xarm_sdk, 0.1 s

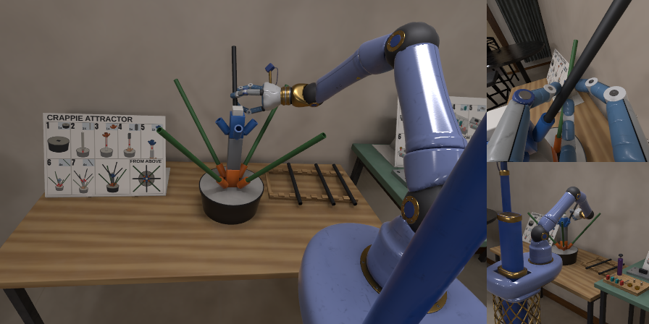R 665 245 386, 37 91 -19, 69 -40 -61, 24, tips 0 -19 149, 22 8 146, -15 10 146. Base. Camera -218 419 704, 82 -20 -53, -19 -98 8
arm.set_servo_cartesian([664.9, 245.0, 385.9, -107.1, -50.6, -8.7])
arm.set_gripper_position(146)
arm.move_thumb(0.0, -19.5, 148.6)
arm.move_index(22.0, 7.7, 146.5)
arm.move_middle(-14.8, 10.0, 146.2)
base.move(0.0, 0.0, 0.0)

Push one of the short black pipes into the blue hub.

arm.set_servo_cartesian([664.8, 245.0, 385.1, -107.3, -50.7, -8.5])
arm.set_gripper_position(151)
arm.move_thumb(0.0, -19.9, 147.6)
arm.move_index(23.4, 7.7, 146.4)
arm.move_middle(-14.5, 9.9, 146.1)
base.move(0.1, 0.0, 0.0)
